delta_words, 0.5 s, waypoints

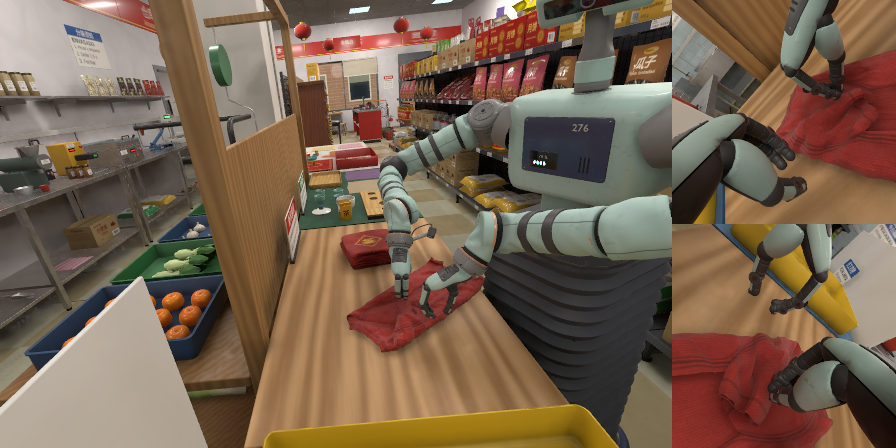R 118 464 654, 0 100 0, -29 0 -96, 0, tips 12 39 104, 18 44 105, 4 41 105. L 174 444 557, 0 100 0, 100 0 4, 19, tips 13 -23 104, 18 -55 105, 3 -55 105. Base. Camera 1333, -4 37 93, 99 10 0

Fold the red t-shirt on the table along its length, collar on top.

R left 5 down 25 near 6 ccw 2t502515493i499490496m500496497 L left 24 near 23 cw 1 close 1t500500500i500500500m500500500 B500500500
